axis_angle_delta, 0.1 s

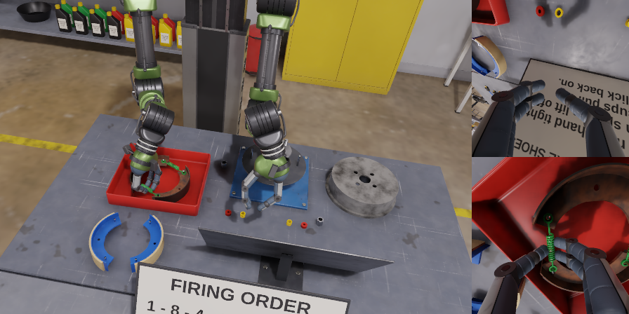R 530 -79 892, 0 0 -100, -91 41 0, 6, tips 0 -10 144, 12 13 146, -12 13 146. L 628 257 1010, 39 -24 -89, 1 97 -25, 16, tips 0 17 145, 12 -17 147, -12 -16 146. Base. Camera 1348 260 1821, -74 -7 -67, -16 98 7

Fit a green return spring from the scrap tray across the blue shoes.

right position: 0.0 0.0 1.4; gripper: 0.0; thumb: 0.0 1.0 -0.5; index: 0.0 -1.0 -0.4; middle: 0.0 -1.0 -0.4
left gripper: 1.7; thumb: 0.0 0.0 0.0; index: 0.0 0.0 0.0; middle: 0.0 0.1 0.0
base: 0.0 0.0 0.0
